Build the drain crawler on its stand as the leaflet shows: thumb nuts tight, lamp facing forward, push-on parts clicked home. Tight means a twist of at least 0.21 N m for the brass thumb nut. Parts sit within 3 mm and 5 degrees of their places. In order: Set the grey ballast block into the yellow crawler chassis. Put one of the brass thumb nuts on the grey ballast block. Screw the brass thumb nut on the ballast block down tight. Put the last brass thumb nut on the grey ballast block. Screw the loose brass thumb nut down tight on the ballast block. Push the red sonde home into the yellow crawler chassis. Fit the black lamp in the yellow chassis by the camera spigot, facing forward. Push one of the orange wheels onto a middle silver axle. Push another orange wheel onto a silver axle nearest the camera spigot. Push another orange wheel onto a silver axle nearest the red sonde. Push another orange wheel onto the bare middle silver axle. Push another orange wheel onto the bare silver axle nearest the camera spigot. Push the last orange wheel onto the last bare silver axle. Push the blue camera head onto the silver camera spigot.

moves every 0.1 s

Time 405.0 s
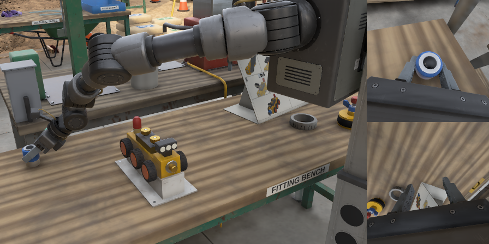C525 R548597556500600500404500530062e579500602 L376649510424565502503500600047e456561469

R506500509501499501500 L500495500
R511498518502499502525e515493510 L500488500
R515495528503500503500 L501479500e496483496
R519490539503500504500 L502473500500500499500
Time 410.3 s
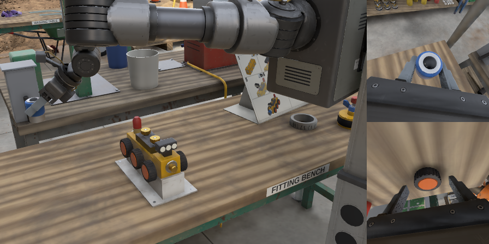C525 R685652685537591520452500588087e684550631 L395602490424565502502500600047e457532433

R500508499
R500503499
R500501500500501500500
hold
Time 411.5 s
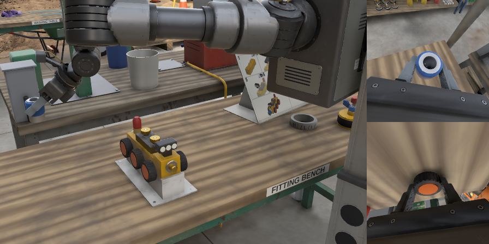C525 R685655685537591520453500588054e683551631 L395602490424565502502500600047e457531433

R500498500500500500490
R500493499500500500490
R499487500
R497481501500500501500
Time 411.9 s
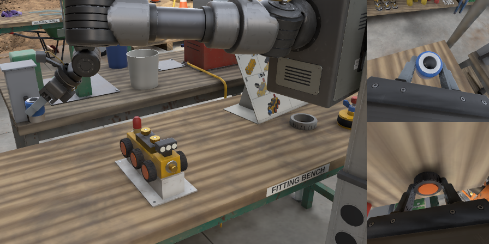C525 R685651685537591520452500588054e684550631 L395602490424565502502500600047e457531433

R489477503498500503500
R479473506496500505500
R468474510495500507500
R457478512494500509500
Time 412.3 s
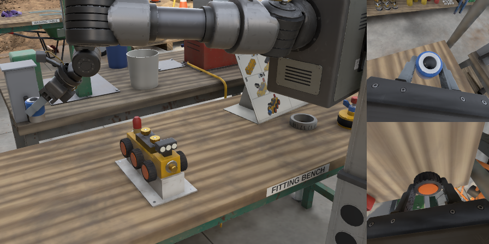C525 R677642687531594516452501588054e683546632 L395601490424565502502500600047e457531433

R447483511493500510500
R440486509492500511500
R435488505492500511500
R435490501493500511500
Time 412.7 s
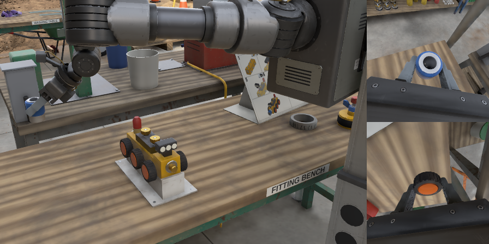C525 R650636691515599505452503588054e668545637 L395602490424565502502500600047e457531433

R435491498493501511500e459495510
R434491494494501510500e460491509
R431490491495500508500e460491506
R432492487497500505500
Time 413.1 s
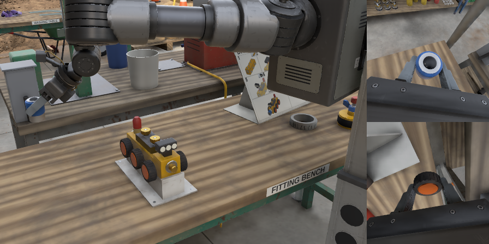C525 R623632688503600497452504588054e652542640 L395602490424565502502500600047e457531433

R434492484498500502500e462495503
R439491482e463491501
R442491480499500500500e463492498
R441492477e462490496
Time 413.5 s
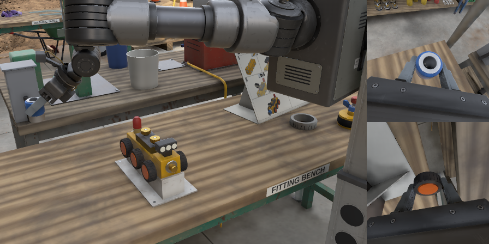C525 R598629680502600495452505588054e637540640 L395602490424565502502500600047e457531433

R442493474e464492496 L501499499
R445491473e467493495
R446491470e467491494
R445491466e465490492
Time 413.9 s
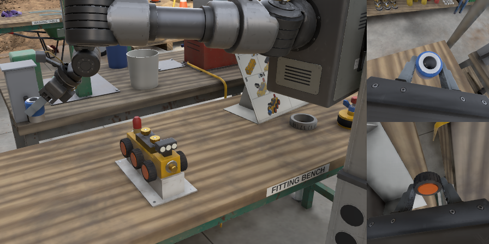C525 R575626668502600495452505588054e622536638 L395601490424565502502500600047e457531432

R446491464e464492490
R448491462e464491488
R450490460e466488487
R451490457
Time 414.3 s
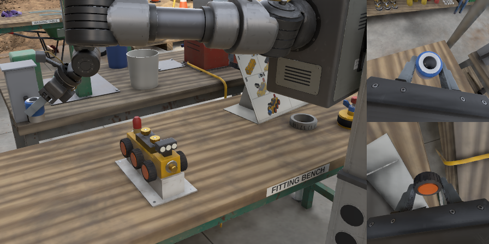C525 R554622652502600495452505588054e608532633 L395602490424565502502500600047e457531432

R452489453500500501500
R454490450e467490482
R459490449501499501500e467486480
R463490449
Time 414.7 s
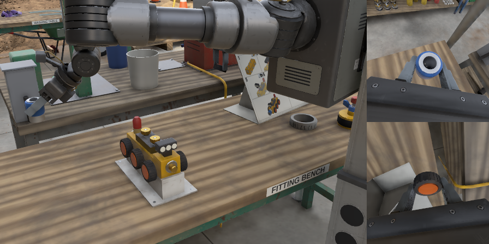C525 R536618632502600496452504587054e594528626 L395602490424565502502500600047e457531432

R467491448
R470492445501500500500e471494478
R472492443e471489475
R474491443501500501500e473489475
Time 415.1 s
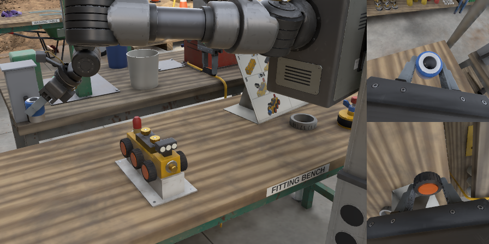C525 R526615613501600497452503587054e582525617 L395602490424565502502500600047e457531432

R474492444501499501500e473492473
R472492444501499501500
R472493449
R474494458501500501500
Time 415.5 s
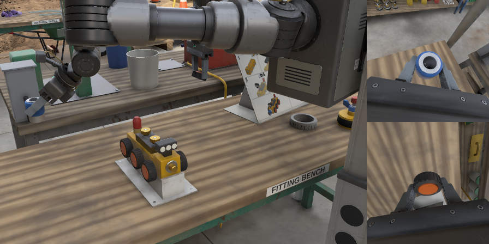C525 R513612588500600499451501587054e571523605 L395602490424565502502500600047e457531432

R478495469
R483496480
R489497489
hold
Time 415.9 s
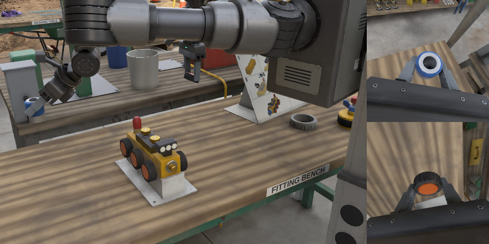C525 R507611581500600500451500587054e564524596 L395602490424565502502500600047e457531432

hold
hold
hold
B499500501
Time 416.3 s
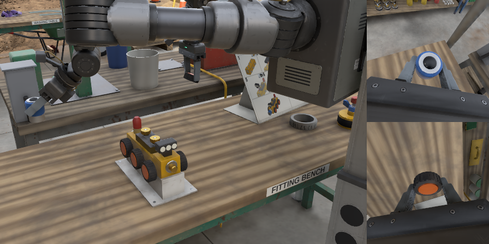C525 R507611581500600499451500587054e564524596 L395602490424565502502500600047e457531432

B495500509
B488500525
R501498497501500500500 L502498497 B480499543
L502498494 B473499556
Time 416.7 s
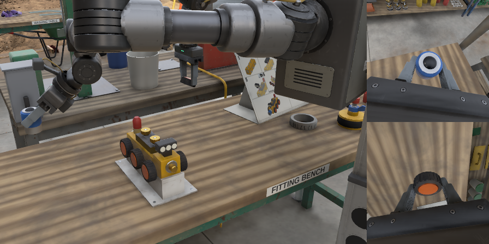C525 R503611567500600499443501582054e560524589 L400602467424565494493501600047e464531419

R501497494 L502498493 B469498563
L503498496 B467498565
B469498561
B473499553
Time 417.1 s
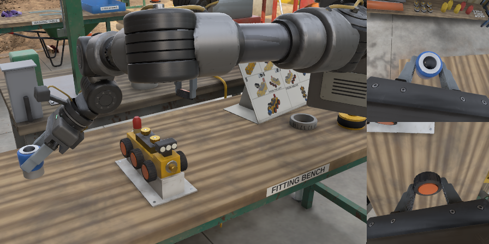C525 R501611538500600501430500571054e552524568 L417602421426565482476500597047e492532382

L500498504 B480499541
R500500503 B487499525
L498500503 B495500509
R499501504 L498500505
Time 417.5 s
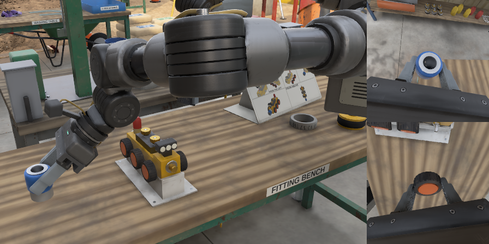C525 R502610525500600501424499565054e550523558 L428601401428565476468500595047e506532368

hold
hold
hold
hold
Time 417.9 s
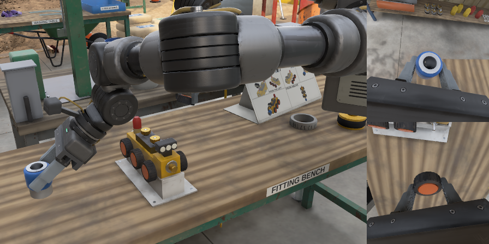C525 R501611526500600500424500565054e550524559 L427601403428565475468500595047e505531370

hold
hold
hold
hold
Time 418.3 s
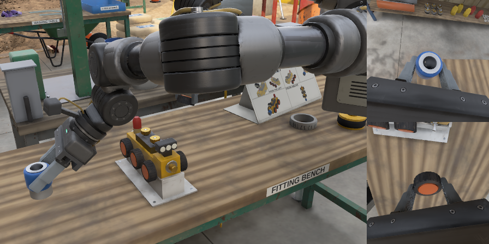C525 R501611526500600500424500565054e550524559 L427602403428565475468500595047e505532369

hold
R500501499498501502500
R499503499496501505500
R497507499491503510500
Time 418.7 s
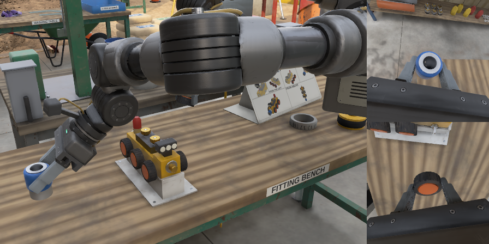C525 R501612525495600496425499566054e550524562 L427602402428565476468500595047e505532369

R495510498486505516500
R494512497481507521500
R494513496477508524500
R493515495473509526500
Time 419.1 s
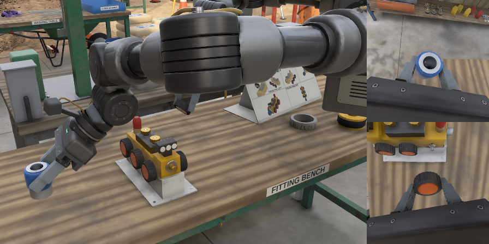C525 R498617524466590472432497574054e558535585 L427601403428565476468500595047e505532369

R493515495471509527500e545566562
R494513496472509526500e548570549
R495512497474509523500e547571534
R495514498478508520500e541568518
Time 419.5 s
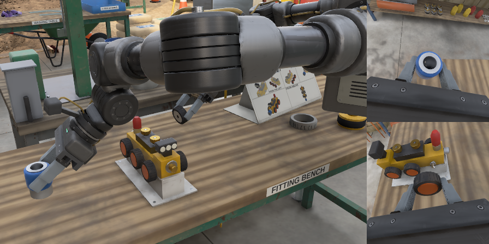C525 R496622522437559450442506581054e575562604 L427601403428565476468500595047e505532369

R493519498482507517500e533562504
R488526497490506514500e519552491
R483531494496505511500e506541481
R479529490502504507500
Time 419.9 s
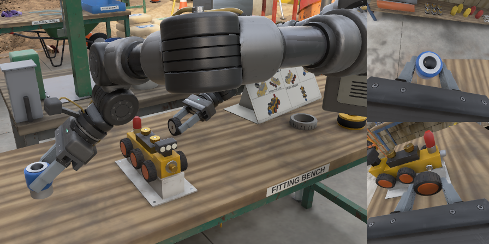C525 R490633521424541449447507585054e583583603 L427601403428565475468500595047e505532369

R477523487505503504500
R477514487505503502500
R480507488504502501500
R487502492
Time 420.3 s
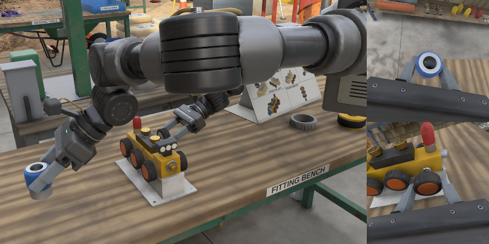C525 R482638516422542454450500586054e577588593 L427602403428565475468500595047e505531369

R493500496
R497499499
hold
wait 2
R500500500
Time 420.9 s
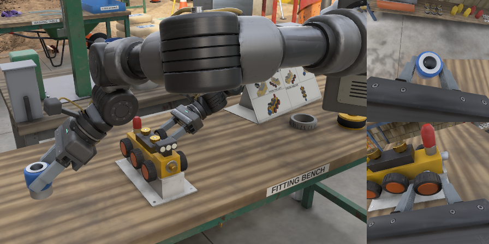C525 R480638515422542455450500587054e576588591 L427602403428565476468500595047e505531369

R498500499
R496500499
R495500498
R496500498
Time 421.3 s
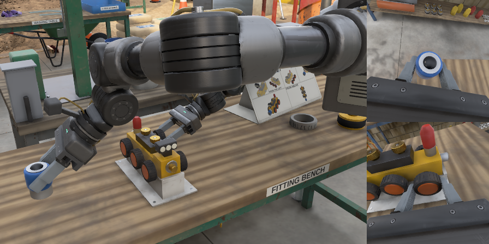C525 R479638515422542455450500586054e575588589 L427602403428565475468500595047e505531369

R496499497
R496499497
R496499497
R495499497
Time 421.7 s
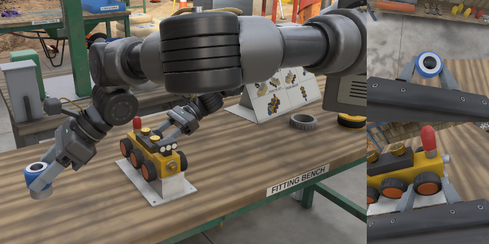C525 R477638513422542455450500586054e574588588 L427602403428565475468500595047e505531369

R495499497
R495499498
R496499498
R494499497
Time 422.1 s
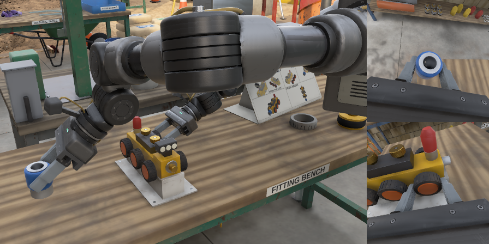C525 R476638513422542454450500586054e573588586 L427601403428564476468500595047e505531369

R492499496
R490499495
R488499494
R487499493
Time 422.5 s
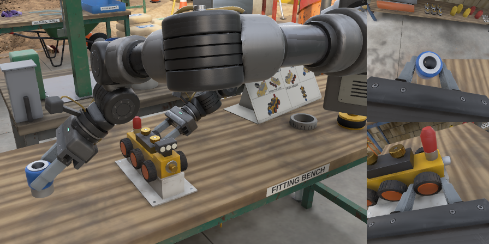C525 R476638513422543454450500586054e572588586 L428601403427564476468500595047e505531370

R485499491 L498502498
R483499490e489496487
R497501499500500500500e501500501 L496504498 B500500500
hold
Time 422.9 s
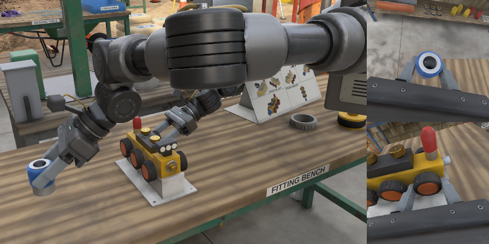C525 R476638513422543454449500586054e572587585 L428601403427564476468500595047e505531369

hold
hold
hold
L498501501
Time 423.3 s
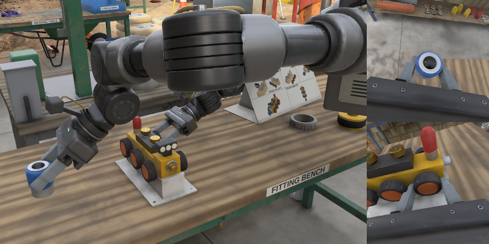C525 R476638513422542454449500586054e572588586 L428601403428564475468500595047e505531369

R497500499
R500499500
R502499501 L500499499
hold
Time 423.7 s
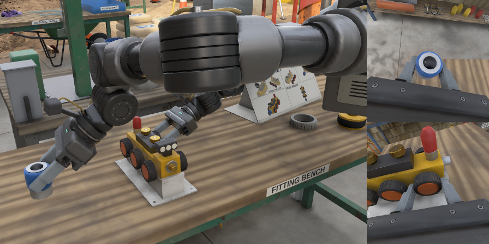C525 R476638513422543454449500586054e573588586 L427602403428565476468500595047e505531370

hold
hold
hold
R502499501500500500510
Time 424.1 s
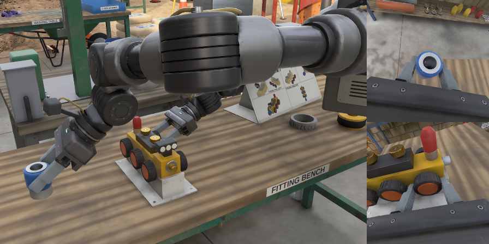C525 R476638513422543454449500586054e573588586 L427602403428565476468500595047e505531369

R502499501500500500509
hold
hold
L501499501
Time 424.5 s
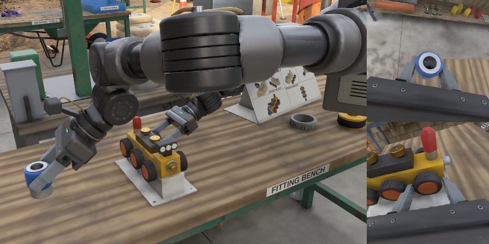C525 R476638513422542454450500586063e573588587 L427601403428565476468500595047e505531370

R502500501 L503501502501500499500
R505500503 L506503505502499498500
R511499507 L515507510505497496500
R518497511 L525511516508494493500
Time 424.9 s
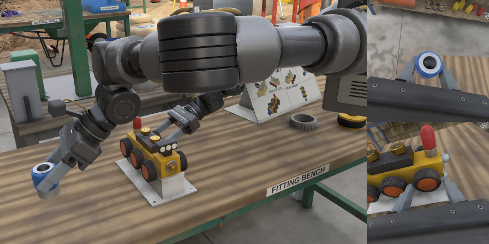C525 R478638514422543455450500586063e575588589 L429603405430567477467498594047e504531370

R523491516 L536515522512490490500
R524484520 L546517527515486487500
R521477521e516485529 L554516528518480485500e491488517
R517473519e513481526 L558512528520476484500e493482517
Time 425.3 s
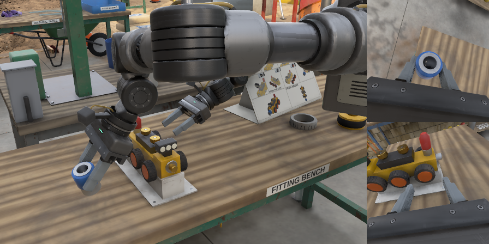C525 R487633521422543455450500586063e582585599 L446610415446582481449486585047e501530376

R512468518e510477524 L560509527521472484500e496480512
R508462518e508474522 L561508526522469484500e500488504
R507456519e507470522 L558507525523467484500e504497495
R507452520500500500500e509466523 L553507524523467485500e507505486
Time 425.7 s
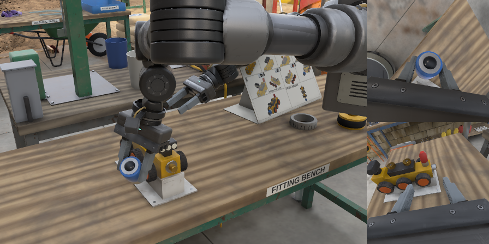C525 R491615530422542455450500586063e585575609 L472614427474596493413479545047e501525378

R509448523e511462523 L547508523524469486500e510511480
R511446525e515459524 L543510523524470486500e513517474
R511448525e516462521 L537512522523472487500
R511454522e516465518 L532513520521475488500
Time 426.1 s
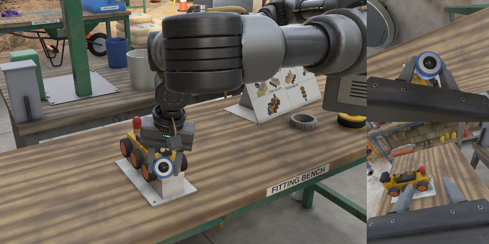C525 R495594540422542455450500587063e591559618 L488618436489598517401489501047e505531369

R508466517e512472512 L527514518521477489500
R506478511e509481508 L524515517521478488500
R503489506e506493505 L521517515522479487500
Re502499501 L517519514522481487500
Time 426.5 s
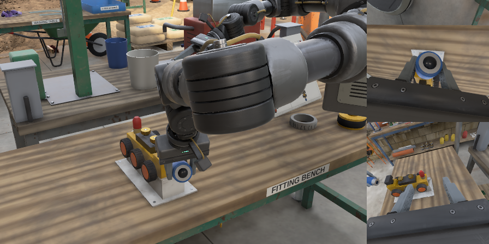C525 R497586544422542455450500586063e595551622 L497624442496592538404506474047e513539359

L513520512521482487500
L510519511519484488500
L507516509517487489500
L503512508515489491500
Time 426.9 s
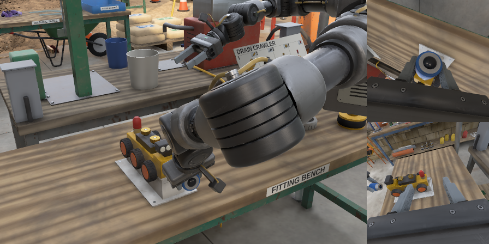C525 R497586544422542454450500586063e595551622 L501632447500578562415533458047e519546353

L500509508512492492500
L498506509510493493500
L496504510509495494500
L495502511507496495500
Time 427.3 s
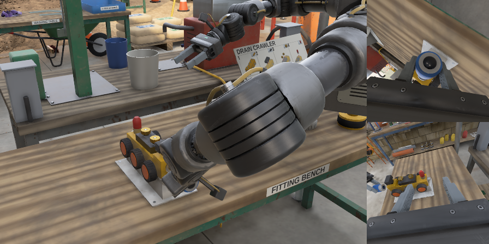C525 R497586544422542454450500586063e595551622 L500635450500570572422545456047e519549353

L496501510505498497500
L496499507
L498499504501499500500
hold
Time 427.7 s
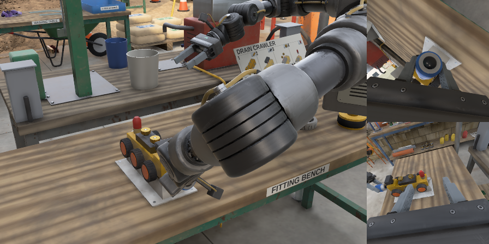C525 R497586544422542454450500586063e595551622 L499635453501567575425550456047e517550355

hold
hold
L500500501
L499500502
L498500503
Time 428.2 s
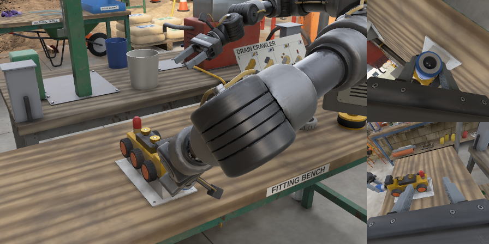C525 R497586544422542454450500586063e595551622 L499635454500566575425550456047e517550355

L497499504
L497499505
L497499505
L497499505
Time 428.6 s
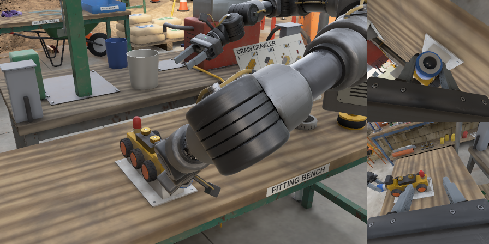C525 R497586544422542454450500586063e595551622 L497635456500567575425549456047e515551357

L497499505
L497500506
L497500506
L497500507
